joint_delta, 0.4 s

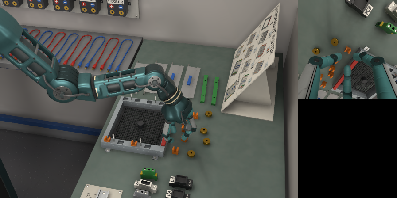R joints -2 26 71 -13 -60 -160, 593 -8 89, -1 0 -100, -96 28 1, 31, tips 0 -24 153, 21 12 152, -21 12 152. Torso joints 829. Base. Camera 488 -888 1022, 2 75 -66, 100 -6 -4

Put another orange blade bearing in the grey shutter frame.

R504509437504560496500i500500500m500500500 B500500500
